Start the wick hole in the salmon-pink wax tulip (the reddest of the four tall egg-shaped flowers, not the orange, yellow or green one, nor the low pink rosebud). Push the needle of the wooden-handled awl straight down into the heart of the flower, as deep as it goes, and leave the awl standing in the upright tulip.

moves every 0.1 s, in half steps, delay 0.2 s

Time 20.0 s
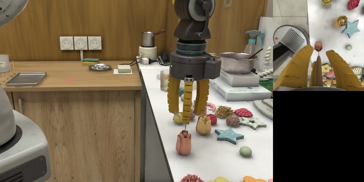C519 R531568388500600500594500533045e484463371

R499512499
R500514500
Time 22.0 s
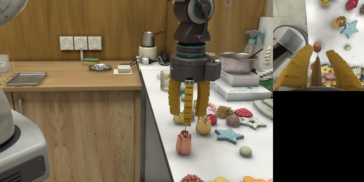C519 R532569388502600501594498533045e485464371

R492552497
R504502502500500500500
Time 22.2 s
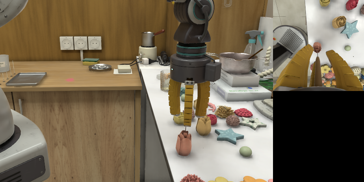C519 R532569388502600501594498533045e486464371

hold
hold
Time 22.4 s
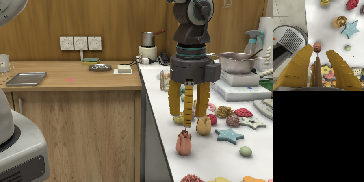C519 R532570388501600501594498533045e485464371

R499502499
hold
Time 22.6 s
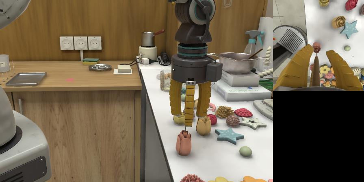C519 R533570388502600501594498533045e485464371

R500500500
R497498500499500501500
R493496498500500503500
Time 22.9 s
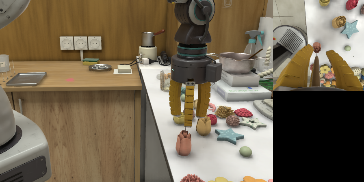C519 R533570388502600501594498533045e485464371

R492496497500500503500
R492500497
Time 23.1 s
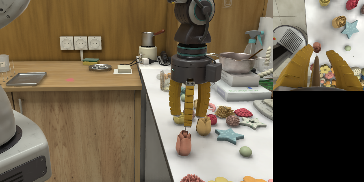C519 R532569388501600500594499533045e485463371

R496504498
R499506501
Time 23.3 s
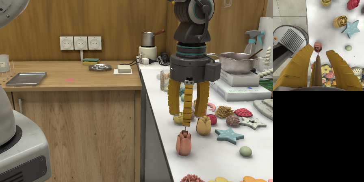C519 R531569388501600500594499533045e485463371

R500508500
R500506500
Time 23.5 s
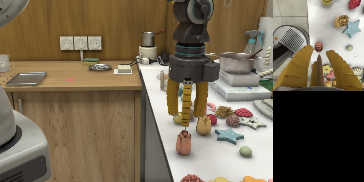C519 R531569388501600500594499533045e485463371

R499508499
R499510499
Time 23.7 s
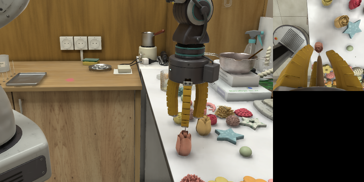C519 R531570388501600500594499533045e485463371

R499512499
R500514500
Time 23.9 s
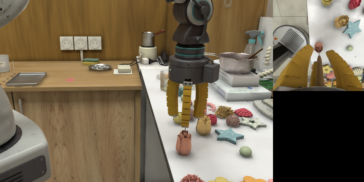C519 R531570388501600500594499533045e485463371

hold
R497516500
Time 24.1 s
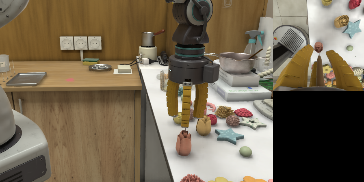C519 R531570388501600500594499533045e485463371

hold
hold
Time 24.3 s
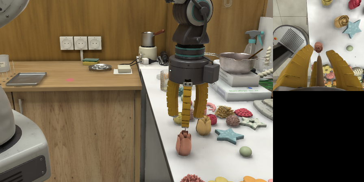C519 R531570388501600500594499533045e485464371

hold
hold
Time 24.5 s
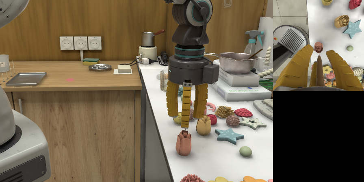C519 R531570388501600500594499533045e485464371

R499512499
R499514499
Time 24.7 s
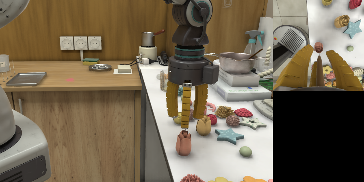C519 R531571388501600500594499533045e485464371

hold
R499514499
